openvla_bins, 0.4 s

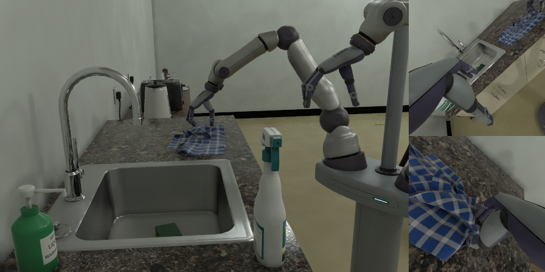R -4 -49 1762, 19 94 28, -98 19 2, 53, tips 17 17 137, 26 86 138, 6 86 138, -15 85 134. L 337 -92 1095, 3 96 29, 99 1 -14, 106, tips 17 12 136, 28 -115 137, 5 -116 138, -18 -116 134. Camera 1387, -3 -96 -28

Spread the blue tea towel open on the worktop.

128 121 126 128 128 128 126 128 128 128 128 127 128 128 128 128 128 128 128 120 131 133 128 128 128 238 128 122 129 127 134 129 128 135 128 129 135 128
